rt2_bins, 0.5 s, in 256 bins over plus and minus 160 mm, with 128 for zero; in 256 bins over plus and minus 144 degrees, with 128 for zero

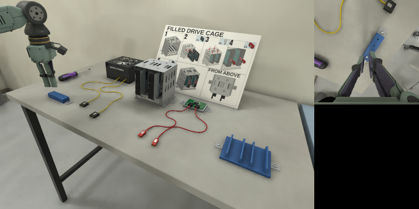R 635 304 69, 0 0 -100, -91 -42 0, 12. Base. Camera 202 -330 368, 80 32 -51, 40 -92 4

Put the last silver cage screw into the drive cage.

0 128 129 120 128 128 128 229 128 128 128
